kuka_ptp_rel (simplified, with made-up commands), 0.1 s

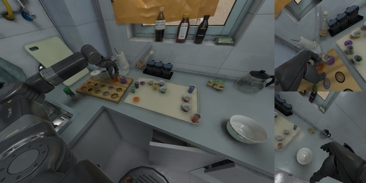R joints 113 63 -67 121 83 -98 56, 443 -255 1054, 0 0 -100, 100 0 0, 96, tips 15 -12 123, 21 106 124, 4 106 125, -13 107 122, -28 104 102. L joints 86 84 -66 104 71 -69 35, 500 480 917, 1 0 -100, -97 -24 -1, 29, tips 15 -25 124, 24 -68 126, 6 -69 126, -10 -40 66, -21 -39 60. Torso joints 188. Base. Head 32 37. Camera 144 46 1274, 58 42 -70, 52 -85 -8

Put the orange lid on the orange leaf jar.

L: PTP_REL {A1 -0.53, A2 -0.61, A3 0.18, A4 3.61, A5 -1.45, A6 -0.90, A7 3.34}
L: GRIP(25.1)
L: SET_middle({middle_x 0.0, middle_y -1.3, middle_z -1.0})
